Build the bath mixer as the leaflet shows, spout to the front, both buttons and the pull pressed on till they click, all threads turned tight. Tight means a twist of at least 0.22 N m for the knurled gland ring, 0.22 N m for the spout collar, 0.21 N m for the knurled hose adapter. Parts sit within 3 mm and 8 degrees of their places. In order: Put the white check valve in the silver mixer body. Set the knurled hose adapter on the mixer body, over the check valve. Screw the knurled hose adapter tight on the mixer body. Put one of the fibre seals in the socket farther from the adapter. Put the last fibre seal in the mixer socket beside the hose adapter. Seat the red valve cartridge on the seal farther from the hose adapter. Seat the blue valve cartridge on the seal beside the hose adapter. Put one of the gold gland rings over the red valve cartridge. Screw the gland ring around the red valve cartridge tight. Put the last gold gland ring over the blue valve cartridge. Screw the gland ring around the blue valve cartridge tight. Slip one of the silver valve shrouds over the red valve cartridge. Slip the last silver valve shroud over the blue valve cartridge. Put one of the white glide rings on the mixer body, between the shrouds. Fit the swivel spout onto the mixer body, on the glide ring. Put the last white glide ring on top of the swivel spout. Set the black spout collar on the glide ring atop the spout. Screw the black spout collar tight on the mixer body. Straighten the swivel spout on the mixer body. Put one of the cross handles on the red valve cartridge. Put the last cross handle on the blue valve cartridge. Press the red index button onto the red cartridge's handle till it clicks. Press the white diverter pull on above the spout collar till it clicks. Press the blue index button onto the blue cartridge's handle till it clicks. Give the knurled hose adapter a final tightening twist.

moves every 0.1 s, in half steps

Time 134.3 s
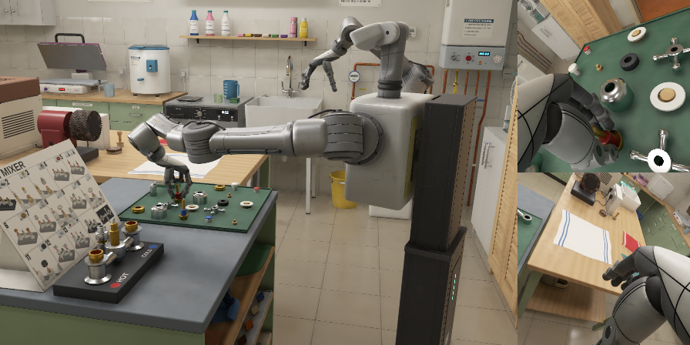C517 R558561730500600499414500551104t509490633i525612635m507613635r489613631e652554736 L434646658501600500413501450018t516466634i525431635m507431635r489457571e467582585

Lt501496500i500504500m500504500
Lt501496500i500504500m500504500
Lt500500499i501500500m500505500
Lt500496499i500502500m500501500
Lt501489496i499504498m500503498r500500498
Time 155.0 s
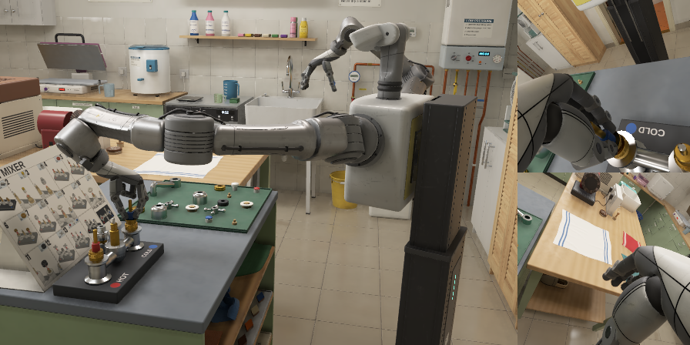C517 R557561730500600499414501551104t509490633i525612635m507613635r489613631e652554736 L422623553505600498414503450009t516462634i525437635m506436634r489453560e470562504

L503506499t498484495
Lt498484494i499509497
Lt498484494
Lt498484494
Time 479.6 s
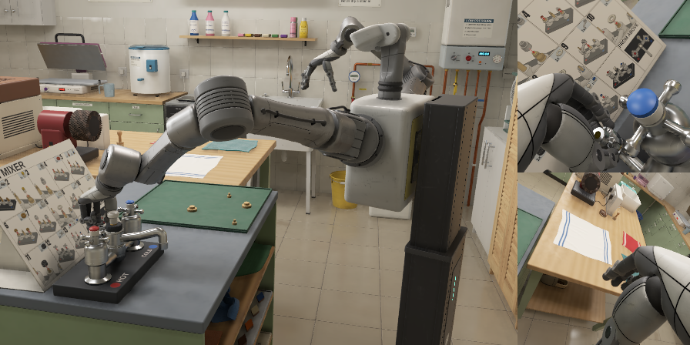C517 R558561730500600499414500551104t509490633i525612635m507613635r489613631e652554736 L405633545500600500582500442024t515471634i526432635m506429635r490456569e490543483

Lt502477493i498511497m499511496r500500497
Lt502475492i498512496m500513495r500500497
Lt502474491i498513496r500500497
Lt502471489i498514495m500514494r500500497
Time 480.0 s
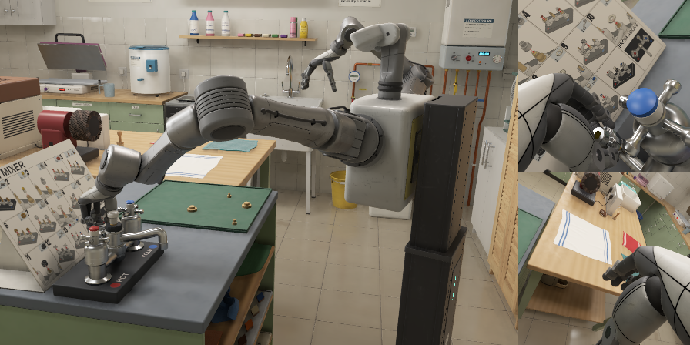C517 R558561730500600499414500551104t509490633i525612635m507613635r489613631e652554736 L405633545500600500581500442023t515470634i526432635m507430635r490456565e490543483

Lt502471489r500499497
L501498498498514499500t502472490r500499497
L501498498498536499500t502472490r500499497e489502510
L503498499499542502500t502472490
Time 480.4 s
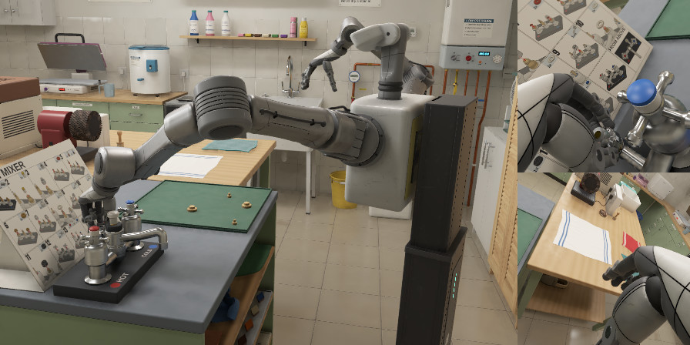C517 R558561730500600499414500551104t509490633i525612635m507613635r489613631e652554736 L406633545500600500571500430023t515470634i526432635m507430635r489455562e489543484

L503498499502534501500t503468487i497516494m499516493r499499498
L503498499500522500500t503465485i497518493m499518492r499498499
Lt503465485m500517492
Lt503465485
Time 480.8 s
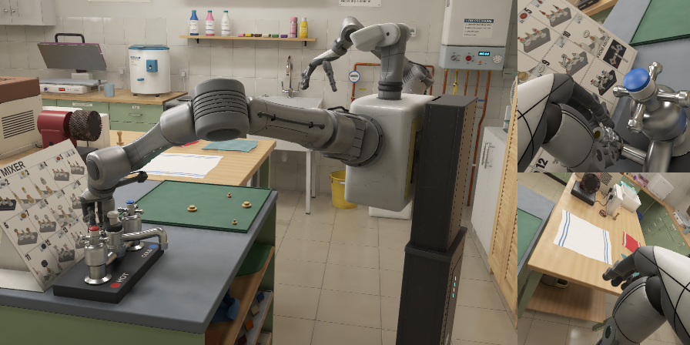C517 R558561730500600499414500551104t509490633i525612635m507613635r489613631e652554736 L406633545500600500562500422022t515469634i526432635m506430635r489453560e488543485

L502498501500502500500t503466485
Lt503465485
L503498499t502467487i497517494m500516493
Lt501483495i499508497m500508497
Lt500500501i501500500m500501500
Lt500501500i500499500m500499500
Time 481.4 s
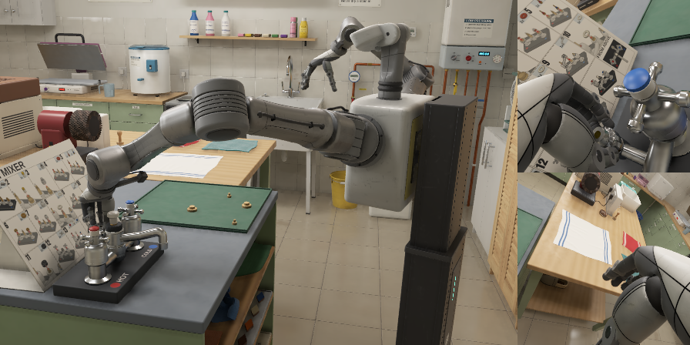C517 R558561730500600499414500551104t509490633i525612635m507613635r489613631e652554736 L406633545500600500562500421024t515471634i526431635m506429635r489453560e488543485

hold
L503498499t500500499i499499500m500499500
Li500499500m500499500
Lt499504500i500494500m500495500r500501501
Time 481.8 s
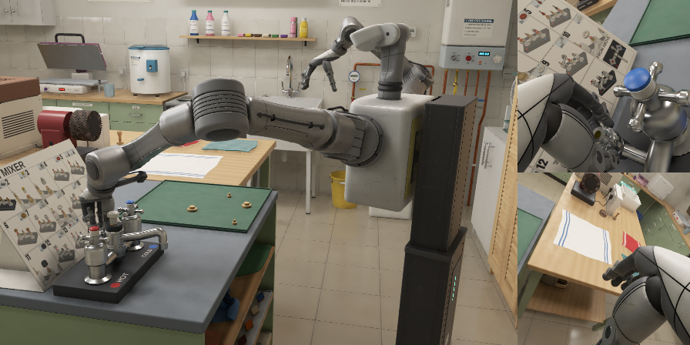C517 R558561730500600499414500551104t509490633i525612635m507613635r489613631e652554736 L406633545500600500561500421028t515472634i525429635m506428635r489453560e488544485

Li500493500m500494500r500502505
Li500495500m500496500r501503507
Lt500501500i500499500m501500500r501502507
Lr500501506
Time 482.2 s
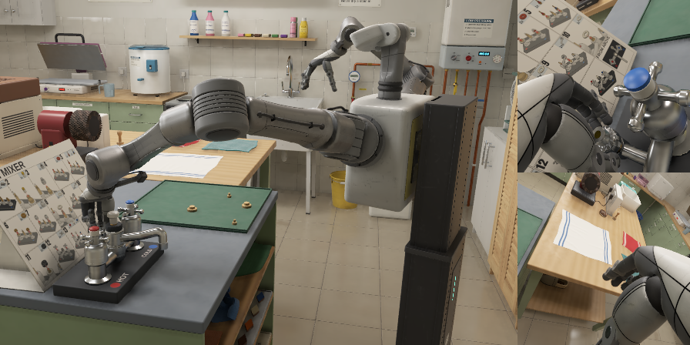C517 R558561730500600499414500551104t509490633i525612635m507613635r489613631e652554736 L406633545500600500561500421037t514476634i526423635m507423635r489456567e488544485

Lt500499500m500501500
Lr500500502
hold
hold
L501498498500486500500
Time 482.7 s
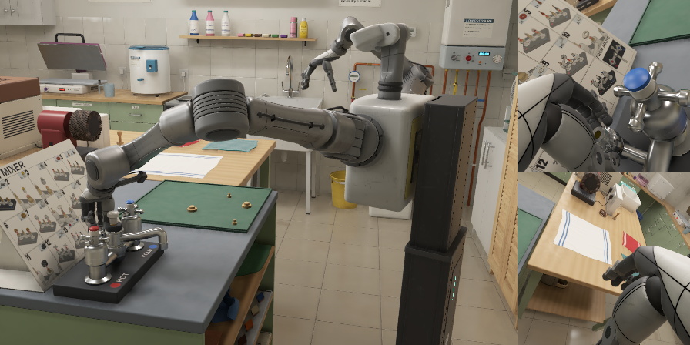C517 R558561730500600499414500551104t509490633i525612635m507613635r489613631e652554736 L406633545500600500561500421035t514475634i526424635m507423635r489457571e488544485

L501498498500464500500
L502498501500452500500
L503498502500444500500e509516485
L503500502502436501500
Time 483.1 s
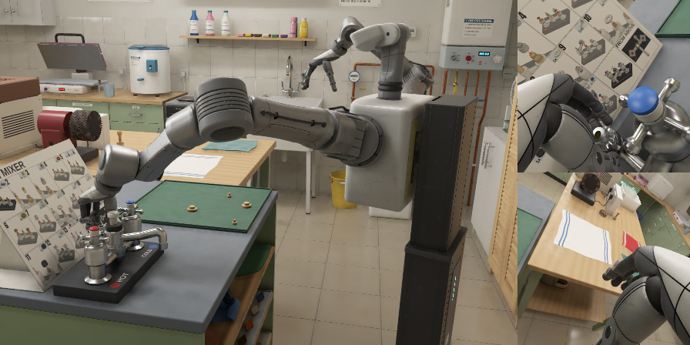C517 R558561730500600499414500551104t509490633i525612635m507613635r489613631e652554736 L406633545501600499583499445035t514475634i526424635m507423635r489457571e490544482

L500500500501436503500
L497496501501452503500
L499496502501472503500
L502498501502488501500
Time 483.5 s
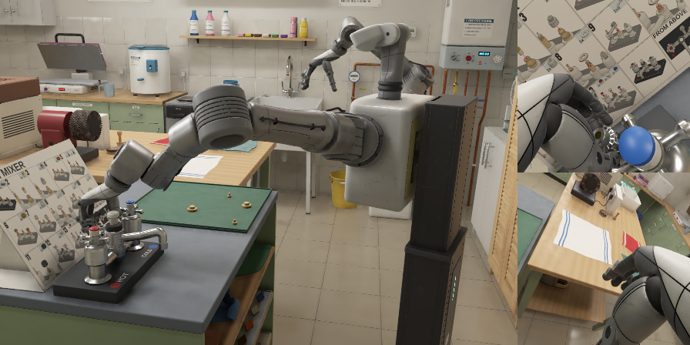C517 R558561730500600499414501551104t509490633i525612635m507613635r489613631e652554736 L405633545500600500597500477035t514475634i526424635m507423635r489457571e489547482

hold
hold
Lt500499500i500502500m500502500
Lt501496500i500504500m500505500
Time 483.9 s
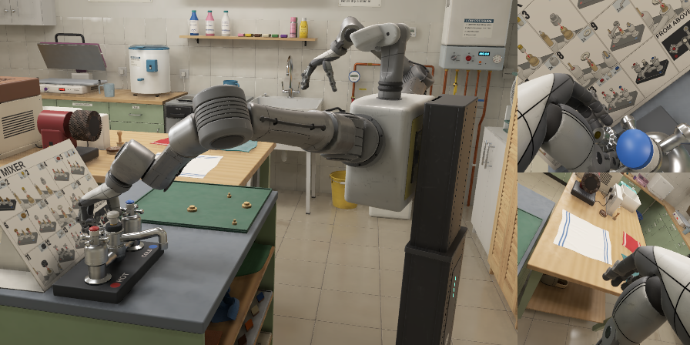C517 R558561730500600499414500551104t509490633i525612635m507613635r489613631e652554736 L405633545500600500598500479034t514474634i526425635m507425635r489457571e489547482

Li500504500
Li500504500m500505500
Lt500502500i500504500m500505500
Li500504500m501500500
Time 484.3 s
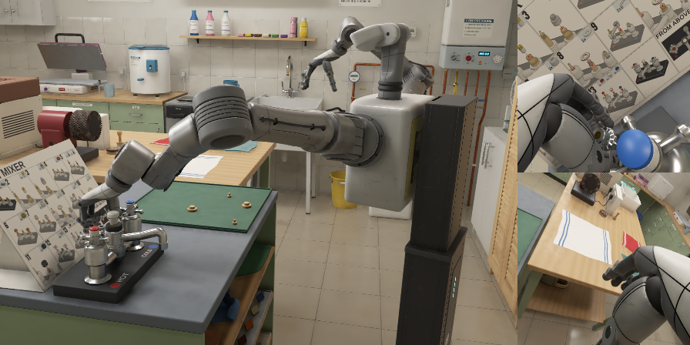C517 R558561730500600499414500551104t509490633i525612635m507613635r489613631e652554736 L405633545500600500598500479028t515473634i526429635m507429636r489457571e489547482

Li500505500
Li500505500m500499499
Lt500497500i500501500m499503500
Lt502481496i498508497m499510497r500500498
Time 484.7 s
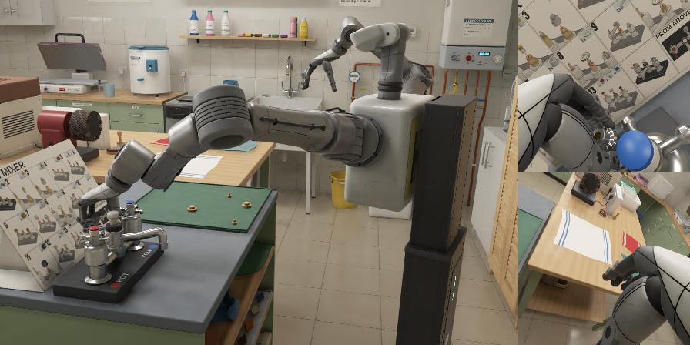C517 R558561730500600499414500551104t509490633i525612635m507613635r489613631e652554736 L405633545500600500598500479026t515473634i526432636m507429636r489457571e489547482

Lt503468489i497515494m499517493r500500497
Lt502472491i498514495m500514494r500500497
Lt503471491i498515495m500516494r500500497
Lt503468488i497517494m499517493r500500497
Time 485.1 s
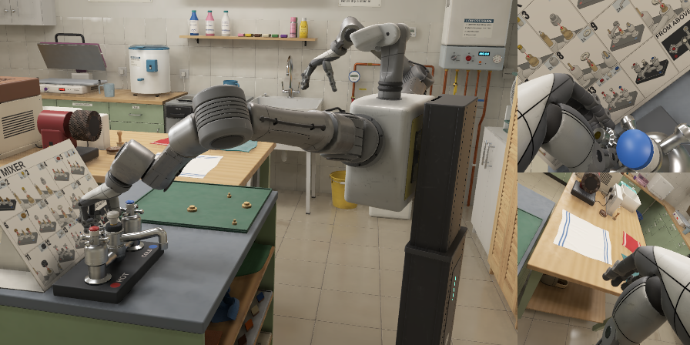C517 R558561730500600499414500551104t509490633i525612635m507613635r489613631e652554736 L405633545500600500598500479023t515471634i526433635m507431635r489456567e489547482

Lt503466487i497518493m499518492r500500497
Lt503466486r500499497
Lt504463484i497519492m499520491r500499497
L503498499500506500500t504462484r500499497
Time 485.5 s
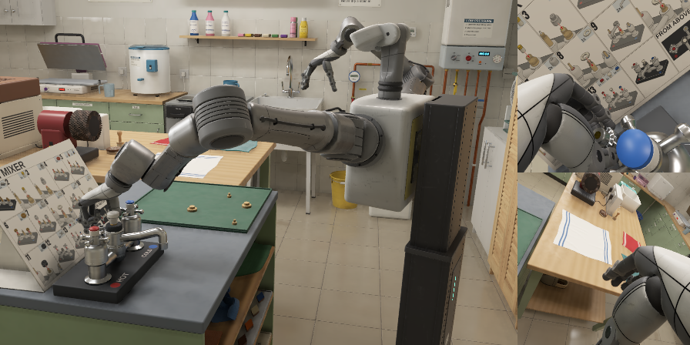C517 R558561730500600499414500551104t509490633i525612635m507613635r489613631e652554736 L405633545500600500598500479022t515470634i526434635m506431635r489456563e489547482

L503498499500528500500t504463484
L503498499500542500500t504463484r500499498
L504498498500538500500t503463484i496520492
L502498497500526500500t503463484r500498499
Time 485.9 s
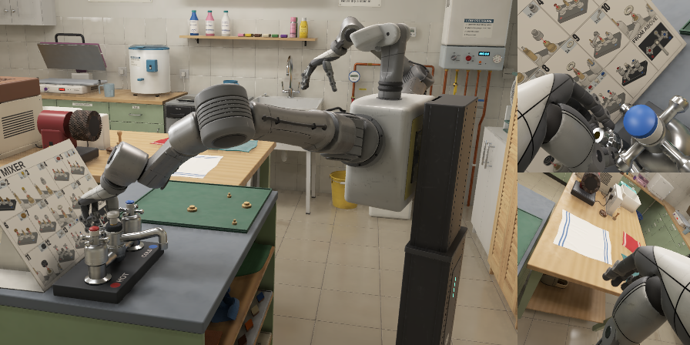C517 R558561730500600499414500551104t509490633i525612635m507613635r489613631e652554736 L405633545500600500590500457021t515470633i525433635m504431635r489455561e490546481

L501498498500514500500t503464485
Lt503464485
Lt503463485
Lt502463485
L501498498500506500500t502463485
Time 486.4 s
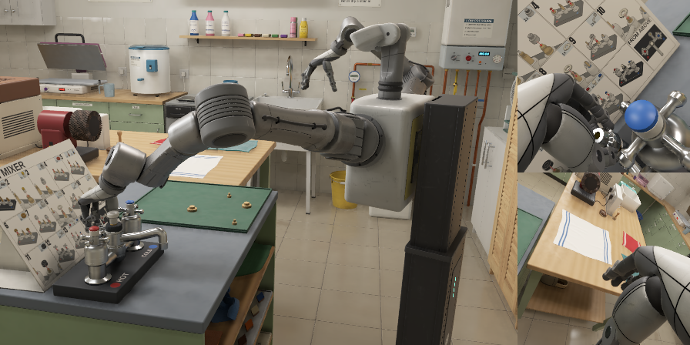C517 R558561730500600499414500551104t509490633i525612635m507613635r489613631e652554736 L405633545500600500588500452022t515470634i524433635m504431635r489453560e490546481

L502500497500520500500t502463485
L502498497500532500500t502463485
L502498497500532500500t501463485
L503498499500526500500t501463484
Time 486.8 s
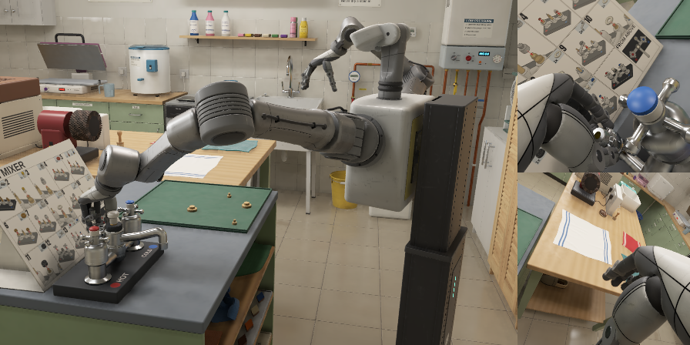C517 R558561730500600499414500551104t509490633i525612635m507613635r489613631e652554736 L405633545500600500580500440022t515470634i524432635m504432635r489453560e490545482

Lt501463484
Lt501463484
Lt500463484
Lt500463484
Lt499475491i499515495m501513494
Lt500494499i500504499m501503499
L503498499t500501500i500499500m500499500
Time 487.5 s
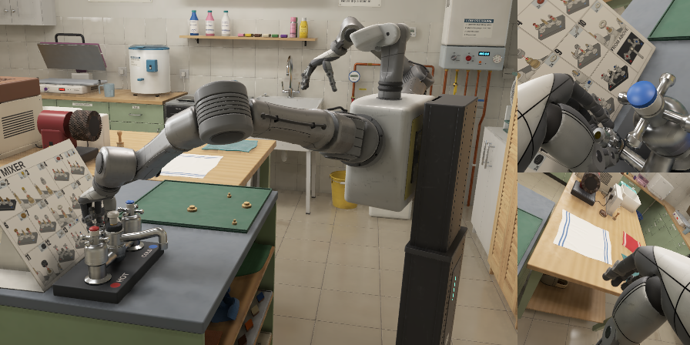C517 R558561730500600499414500551104t509490633i525612635m507613635r489613631e652554736 L405633545500600500575500434023t515471634i525431636m503432635r489453560e489544482

L503498499500504500500
Li499500500m500499500
Lt500500499i499500500m500499500
Lt500503500i499497500m500497500
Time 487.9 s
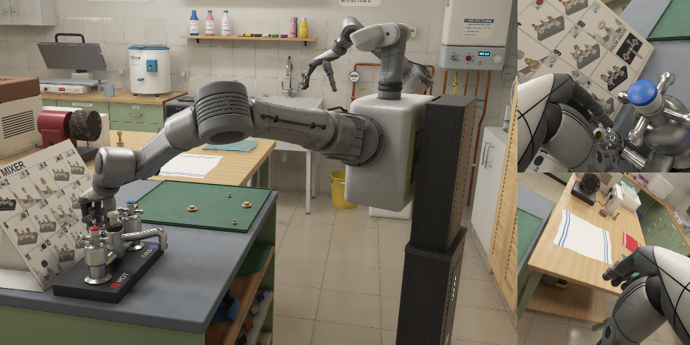C517 R558561730500600499414500551104t509490633i525612635m507613635r489613631e652554736 L405633545500600500574500433027t515473634i524429636m503429636r489453560e489544482

Lt499505500i500493500m501493500r500502504
Lt499504500i501494499m502494499r500503507
Lt500501501m503497500r500503507
Li501500500r500501506
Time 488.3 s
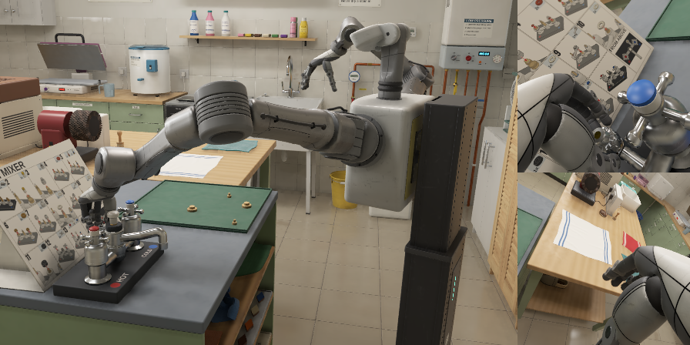C517 R558561730500600499414500551104t509490633i525612635m507613635r489613631e652554736 L406633545500600500574500433038t514477634i524423635m505423635r489456565e489544483

Lt500498500r500500504
Li501501500r500500503
hold
hold
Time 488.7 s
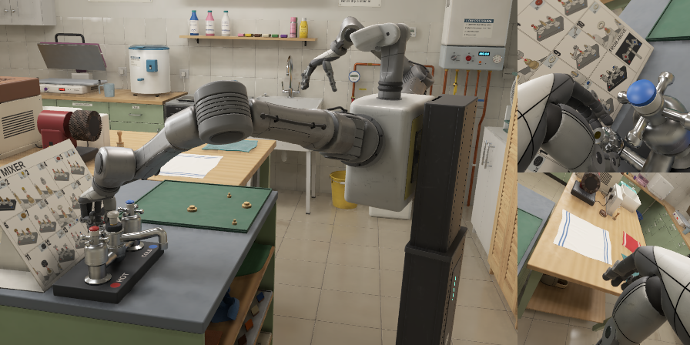C517 R558561730500600499414500551104t509490633i525612635m507613635r489613631e652554736 L406633545500600500574500433035t514475634i526424635m507423635r489456571e489544483

L503470499t500503500i500497500m500497500
L503440499t499506500i500493500m500494500
L504414498t499506500i500493500m500494500
L501402491m500496500
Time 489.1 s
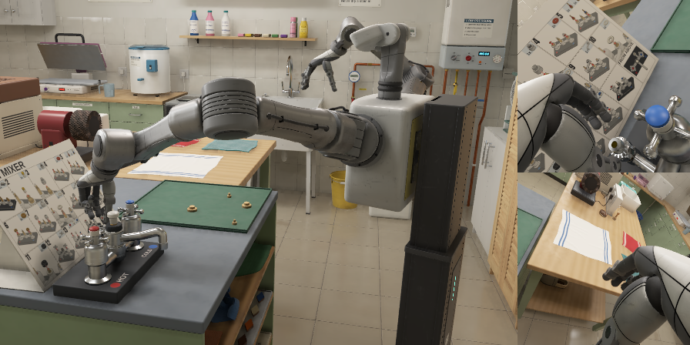C517 R558561730500600499414500551104t509490633i525612635m507613635r489613631e652554736 L406620545500600500574500433047t513481634i526417635m507417636r489457571e493542480

L494404471
L488420446498498499500
L484442422498496499500
L486460407500496500500
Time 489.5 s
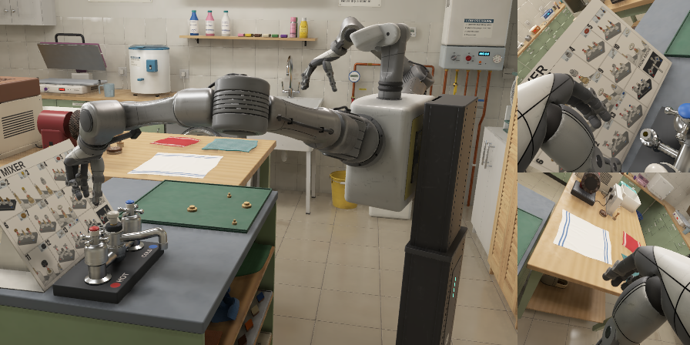C517 R558561730500600499414500551104t509490633i525612635m507613635r489613631e652554736 L403605535500600500575500434049t513482634i526416635m507416636r489456571e498540477

L499466401500494500500
L517468403500494500500
L538466411500494500500
L556466419
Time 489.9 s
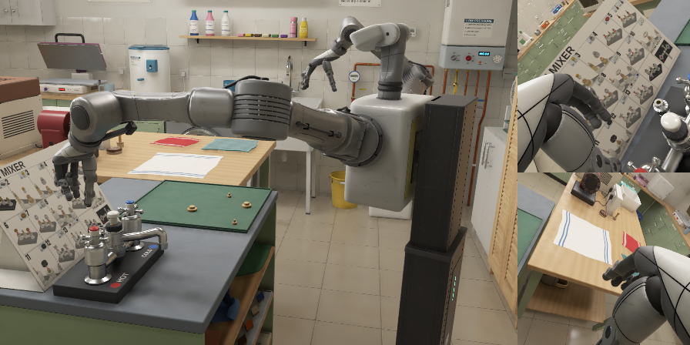C517 R558561730500600499414501551104t509490633i525612635m507613635r489613631e652554736 L406599514500600500578501437049t513482634i526416635m507416636r489456571e508541470

L572468431498496499500e573516457
L580472445498494499500e577524458
L571478459
L554484469
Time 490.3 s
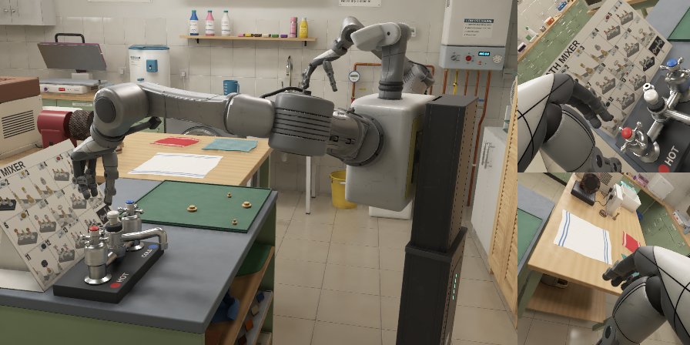C517 R558561730500600499414500551104t509490633i525612635m507613635r489613631e652554736 L422592501499600500580500440049t513482634i526416635m507416636r489456571e524545461

L530490485
hold
L503498499
L503498499500498500500
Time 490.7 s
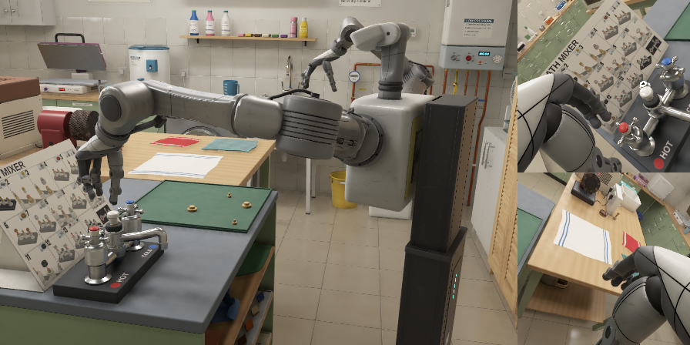C517 R558561730500600499414501551104t509490633i525612635m507613635r489613631e652554736 L424592499500600500580500440049t513482634i526416635m507416636r489456571e527546459

L503498499
hold
hold
hold
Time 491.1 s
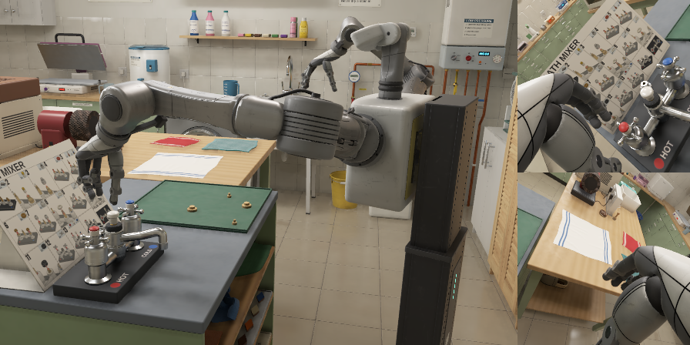C517 R558561730500600499414500551104t509490633i525612635m507613635r489613631e652554736 L424592499500600500580500440049t513482634i526416635m507416636r489456571e528546459

hold
hold
hold
hold
